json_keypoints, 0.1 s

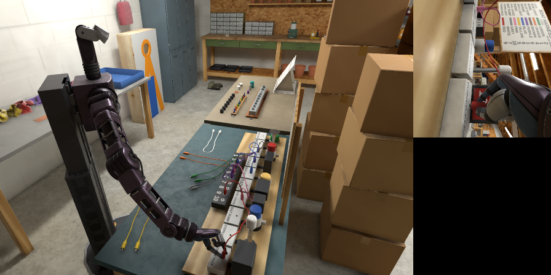R 366 -691 64, 31 -73 -61, 94 16 30, 1, tips 7 29 103, 13 48 106, 5 38 53, -9 36 47, -18 35 43. Base. Camera 136 -1191 838, 29 82 -50, 94 -35 -2
{"arm": {"points": [327.8, -603.4, 136.9, 355.6, -692.3, 60.6, 375.5, -689.0, 66.9], "thumb": [7.0, 29.2, 103.0], "index": [13.2, 48.2, 106.5], "middle": [5.2, 37.6, 52.8], "ring": [-9.0, 36.1, 47.1], "little": [-18.3, 34.8, 43.0]}, "base": [0.0, 0.0, 0.000]}

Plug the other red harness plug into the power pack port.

{"arm": {"points": [326.7, -604.1, 128.7, 354.2, -692.3, 51.6, 373.1, -689.3, 57.3], "thumb": [17.3, 47.0, 97.1], "index": [17.7, 24.6, 95.8], "ring": [-9.2, 36.4, 47.0], "little": [-17.9, 34.8, 42.9]}}
